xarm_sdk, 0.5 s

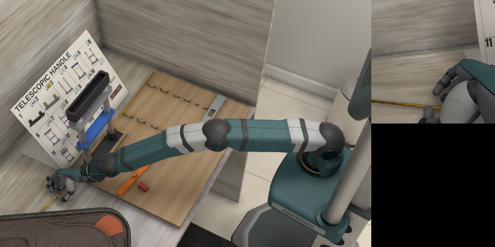R 731 548 14, 12 76 -64, 99 -15 0, 13, tips 18 27 106, 17 67 108, 6 44 74. Base. Camera -82 989 1456, 34 -51 -79, -83 -56 1
arm.set_servo_cartesian([731.0, 548.0, 13.8, 179.9, -50.4, 81.3])
arm.set_gripper_position(116)
arm.move_thumb(17.7, 27.0, 106.3)
arm.move_index(17.3, 66.5, 107.5)
arm.move_middle(6.1, 43.8, 74.3)
base.move(0.0, 0.0, 0.0)

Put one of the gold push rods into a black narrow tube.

arm.set_servo_cartesian([733.2, 547.8, 11.6, 179.8, -50.4, 81.3])
arm.set_gripper_position(118)
arm.move_thumb(17.7, 27.1, 106.2)
arm.move_index(17.2, 66.4, 107.4)
arm.move_middle(6.0, 43.9, 74.6)
base.move(-0.1, 0.0, 0.0)
